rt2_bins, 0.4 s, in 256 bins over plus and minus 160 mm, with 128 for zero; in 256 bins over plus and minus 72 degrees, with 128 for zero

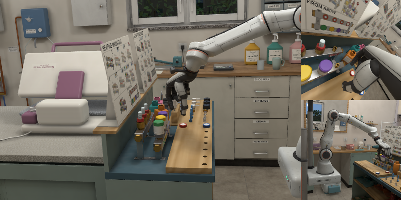R 607 -166 997, 1 -1 -100, 61 -79 2, 47, tips 22 18 177, 22 112 176, 9 62 106, -14 57 94, -30 55 84. Base. Camera 450 1349 1435, 17 -95 -25, -98 -17 -5

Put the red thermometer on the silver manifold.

0 116 110 112 128 128 124 196 129 134 116 130 121 117 128 128 128 128 128 128 128 128 128 128 128 128
